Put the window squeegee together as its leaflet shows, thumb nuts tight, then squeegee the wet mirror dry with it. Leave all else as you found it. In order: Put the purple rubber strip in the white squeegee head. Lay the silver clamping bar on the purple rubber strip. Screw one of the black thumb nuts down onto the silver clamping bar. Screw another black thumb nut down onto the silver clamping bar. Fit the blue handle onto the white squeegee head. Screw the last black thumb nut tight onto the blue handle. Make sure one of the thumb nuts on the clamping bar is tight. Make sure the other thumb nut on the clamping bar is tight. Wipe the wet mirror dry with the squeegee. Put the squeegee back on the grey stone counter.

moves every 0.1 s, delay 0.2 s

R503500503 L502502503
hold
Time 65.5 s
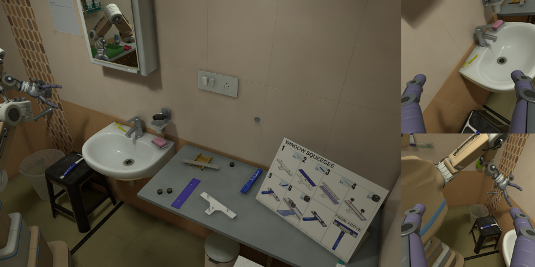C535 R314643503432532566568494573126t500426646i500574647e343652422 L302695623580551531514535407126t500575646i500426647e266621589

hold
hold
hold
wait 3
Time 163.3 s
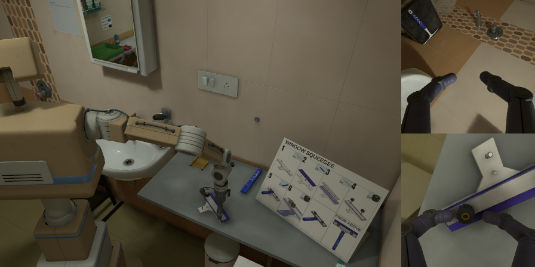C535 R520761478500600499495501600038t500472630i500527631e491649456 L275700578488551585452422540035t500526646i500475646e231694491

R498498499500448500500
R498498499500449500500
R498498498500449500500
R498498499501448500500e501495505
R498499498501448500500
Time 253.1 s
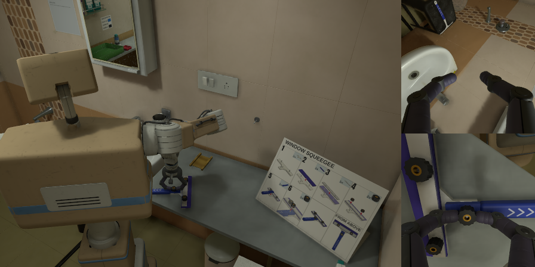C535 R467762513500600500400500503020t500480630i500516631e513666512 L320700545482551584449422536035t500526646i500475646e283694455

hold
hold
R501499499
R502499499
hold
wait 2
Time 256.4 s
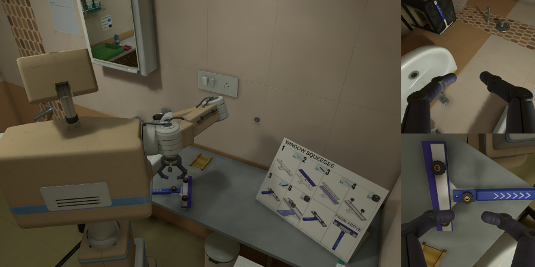C535 R467745513500600500400500503036t500473630i500526631e514653514 L320700545482551584449422536035t500526646i500475646e283694455

R499498498 B503514472
R498498499 B504521457
B505527445
B506531437
B507534431
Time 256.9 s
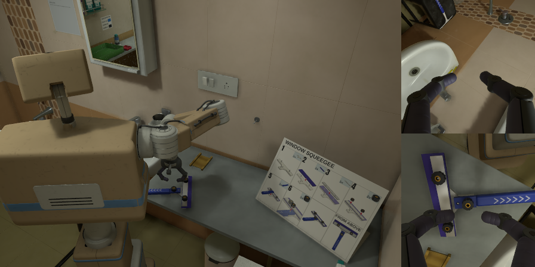C535 R467745508499600500401499511036t500473630i500526631e514653506 L324699552489551585453422540035t500526646i500475646e278694465

B507534430
B507533433
B507531438
B505525449
B504520458
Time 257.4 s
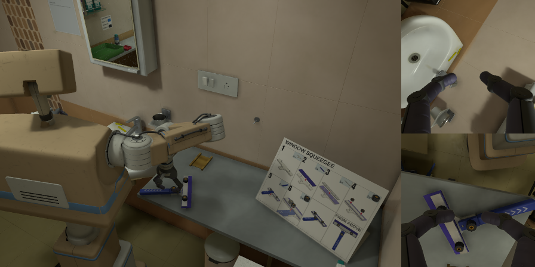C535 R463745492500600500407500536036t500473630i500526631e509653478 L336700572511551585464422551035t500526646i500475646e271694499

B502513473
B501506488
hold
hold
hold
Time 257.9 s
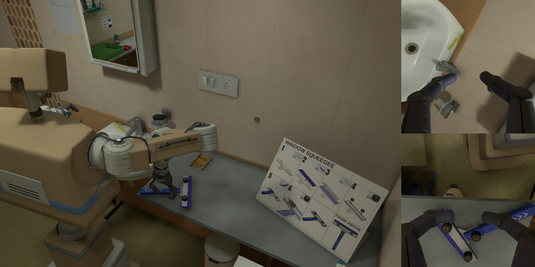C535 R460745485500600500412500548036t500473630i500526631e503653465 L344700581522551583471422556035t500526646i500475646e270694518

hold
R502500509500494500500 L499499499495488481500
R505502520500489500500 L500499499490477462500
R507504529500488500500 L500499499488473456500
R508506534500487500500 L500499498488472455500
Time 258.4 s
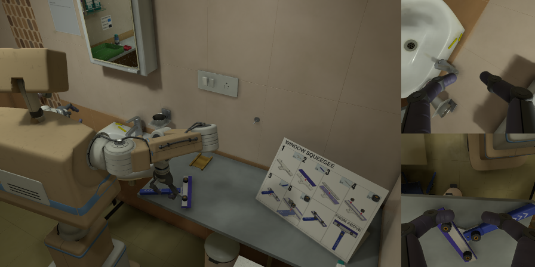C535 R461745487500600500411500545036t500473630i500526631e503652466 L344700581522551583458428555035t500526646i500475646e270694517

R509508535500487499500 L500499498488472455500
R509510534501487499500 L500499499488473455500
R508516531501487500500 L500499498488472454500
R507519524501488500500 L500499498489472455500
R504512512501493499500 L500499498489472455500
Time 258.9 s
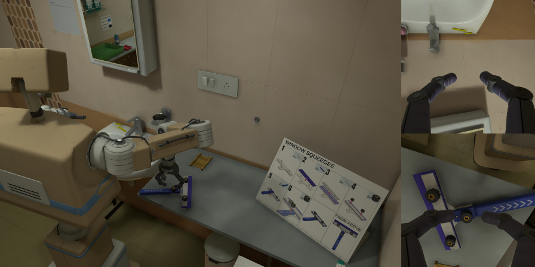C535 R465750506500600499402500522036t500473630i500526631e498654473 L344700581522551583403503524035t500526646i500475646e271696516

R501503503501497499500 L502500497488474456500
L509504491488483467500
L518509483489493478500
L527513477490497483500e513511496
R500499499 L533517473490498484500e511504503
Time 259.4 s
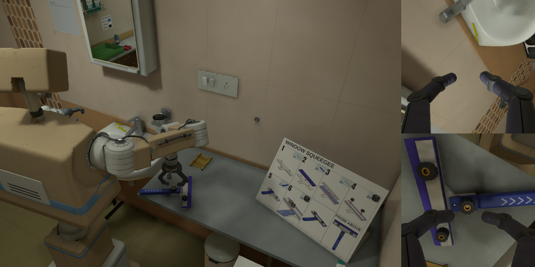C535 R467755513500600500400500510036t500473630i500526631e495657477 L346701579524552582434571474035t500526646i500475646e273698514

L534519472489498485500e512503505
L536520470488498485500e515504507
L537520469488498485500e516503508
L536520469488498485500e517502510
L536521468487498486500e519500513
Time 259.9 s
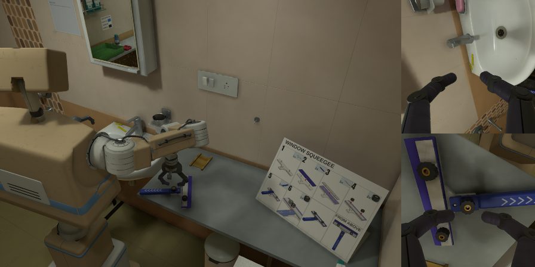C535 R467755513500600500400500510036t500473630i500526631e495657477 L364710566536559572460580455035t500526646i500475646e280701516

L536521469487498487500e520495516
L536522469486498487500
L535523470485498487500
L536523469485497487500
L534522470485497488500
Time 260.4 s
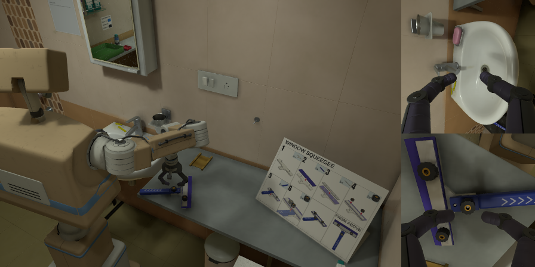C535 R467755513500600500400500510036t500473630i500526631e495657477 L384721550549563560484574435035t500526646i500475646e291697527

L533523471484497489500
L533523471484497490500e525507496
L533522471484497490500e524511491
L533522471484497490500e521516486
L533522471483497490500e520519481
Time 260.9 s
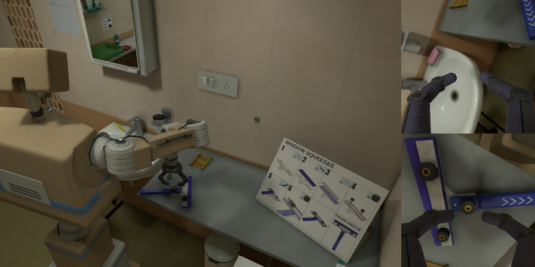C535 R467755512500600500400500510036t500473630i500526631e495657477 L404734534560566545504554416035t500526646i500474646e308691536

L533522472483496491500e519520478
L533524472483496491500e519520475
L532525473483496492500e518518474
L526524478483496493500e514514475
L521524481483497493500e511512477
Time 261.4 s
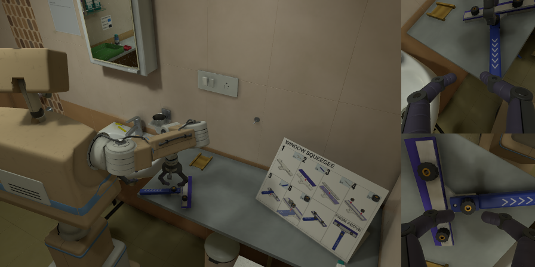C535 R467755512500600500400500510036t500473630i500526631e495657477 L424747518569567529517524404035t500526646i500474646e320700526

L511515489489498496500
hold
L498500500
hold
hold
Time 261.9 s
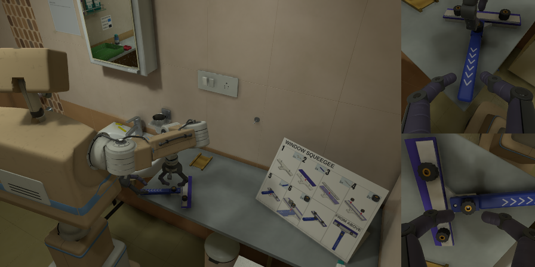C535 R467755512500600500400500510036t500473630i500526631e495657477 L433756511573566518524500403035t500526646i500474646e326705516

hold
L499498499
L498497499
hold
hold
hold
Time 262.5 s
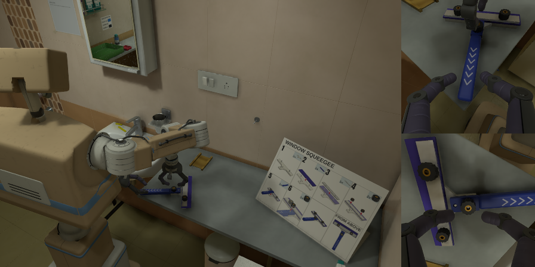C535 R467755512500600500400500510036t500473630i500526631e495657477 L433756511573566518523500403035t500526646i500474646e325705516

R498508499 L499507499
R498516499 L499515499
R499514499 L499514499500500499500
R499509499 L498510499
hold
L499501500
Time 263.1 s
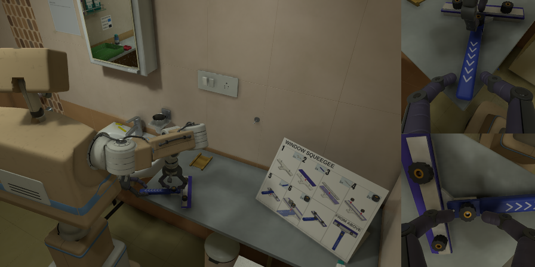C535 R467761512500600500400500510036t500473630i500526631e493660477 L433761511573566518523500403035t500526646i500474646e326706515

L499499500
hold
hold
hold
hold
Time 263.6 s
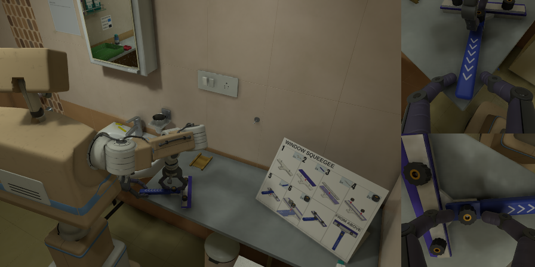C535 R467762512500600500400500510036t500473630i500526631e493661477 L433763511573566518523500403035t500526646i500474646e326706514

R498498499500500501500
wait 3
Rt500508500i500495500
hold
Ri500495500
Rt500497500i500495500
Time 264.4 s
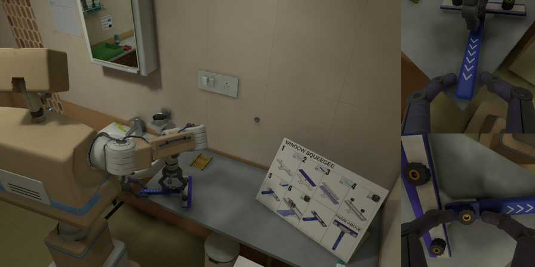C535 R467762512499600500400499510030t500477630i500524631e493661477 L433763511573566518523500403035t500526646i500474646e326706514

Ri500495500
Rt500500498i500495498
Rt500511494i500485491
Rt500518490i500476483
Rt500515492i500478486
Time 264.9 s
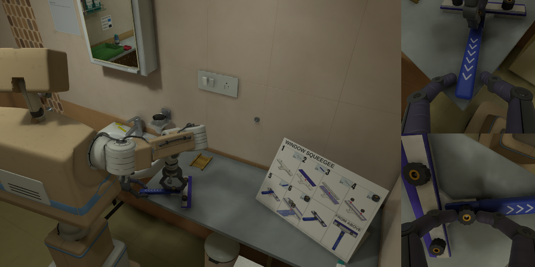C535 R467762512499600500400499510023t500478630i500517630e493661477 L433763511573566518523500403035t500526646i500474646e326706514

Rt500517491i500476485
R499498500500503499500t500515493i500478487e498497503
R499499500500509499500t500511495i500482491
R499499500500512500500t500508496i500486493
R499499500500513500500t500509496i500484492 L499499499
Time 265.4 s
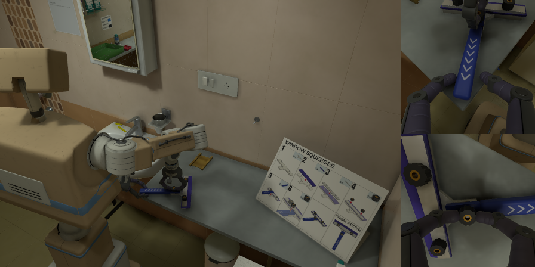C535 R467762512500600500401500513020t500481629i500517630e493660478 L433763511573566518523500403035t500526646i500474646e326706514

R499500500500514500500t500511494i500481489
R499500499500515500500t500513493i500479487 Li500501500
R499500499500516500500t500515492i500476485
R499501499500516500500t500517490i500474482
R499501499500516500500t500518489i500472480 Li500502500
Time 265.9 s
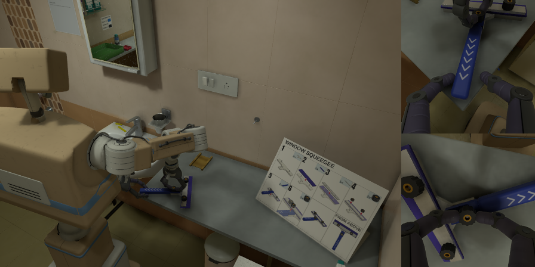C535 R467762513499600500408500538020t500481629i500517630e493662477 L433763511573566518523500403037t500526646i500473647e326706514

R499501499500516500500
R499501499500524500500 Li500503500
R499501499500536500500i500472481
R499500498500534500500e499505500
R499500498499518500500 Li500504500
